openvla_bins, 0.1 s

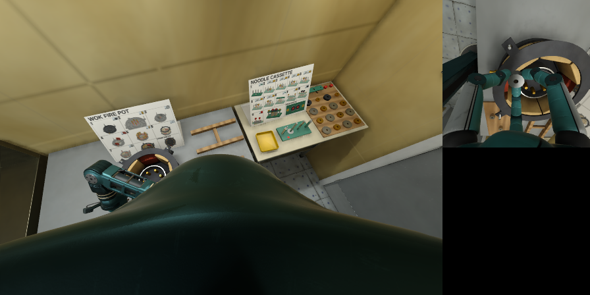R -413 233 702, -7 37 93, 1 -93 37, 22, tips 0 -19 152, 17 10 151, -16 9 151. Base. Camera 911, 0 -41 -91

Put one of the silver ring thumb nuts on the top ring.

119 134 128 128 125 116 11 128 128 128 128 127 128 128 128 128 128 128 128
